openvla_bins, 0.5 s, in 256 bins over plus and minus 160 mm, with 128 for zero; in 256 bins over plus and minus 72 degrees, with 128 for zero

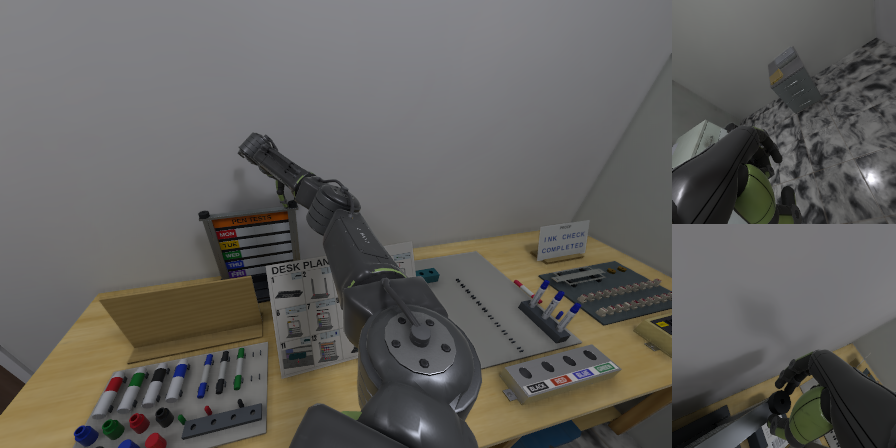R -146 -74 798, 2 85 52, 65 -41 64, 33, tips 15 22 124, 24 70 126, 6 70 125, -10 43 57, -22 41 51. L -684 493 -178, 3 85 53, 90 -25 35, 19, tips 17 -23 106, 17 -71 108, 6 -44 74, -10 -40 66, -21 -39 60. Base. Head -66 31. Camera 680, 0 -85 -52

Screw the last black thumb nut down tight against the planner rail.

128 128 128 127 117 121 92 128 129 128 128 127 127 128 128 128 128 127 132 128 127 132 128 128 128 128 128 128 52 128 128 128 128 128 128 128 128 128 128 128 128 128 128 128 128 128 128 128 128
